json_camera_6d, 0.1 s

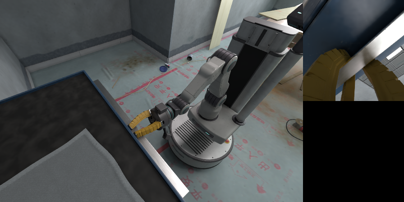R -65 110 495, -78 37 -50, 59 16 -79, 19. Camera 1372, 2 -66 -75
{"arm": {"position": [-0.065, 0.110, 0.495], "rotation": [0.211, 0.915, 0.344, 0.589, 0.162, -0.792], "gripper": 0.019}}

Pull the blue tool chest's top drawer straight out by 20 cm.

{"arm": {"position": [-0.052, 0.106, 0.506], "rotation": [0.227, 0.907, 0.356, 0.579, 0.168, -0.797], "gripper": 0.000}}
